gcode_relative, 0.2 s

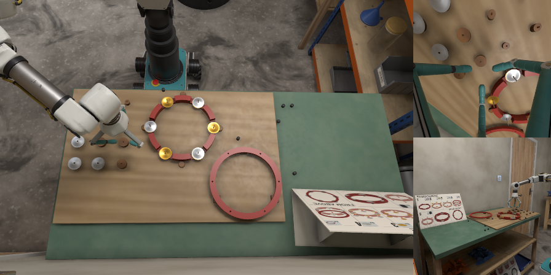R 575 -79 60, 0 0 -100, -48 88 0, 50, tips 0 -31 170, 27 15 170, -27 15 170. Base. Camera 898 151 1020, -33 5 -94, 0 100 6

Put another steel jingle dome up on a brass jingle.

G91 G1 X11.8 Y-15.2 Z0.3 A0.2 B0.3 C-7.2 S50.0
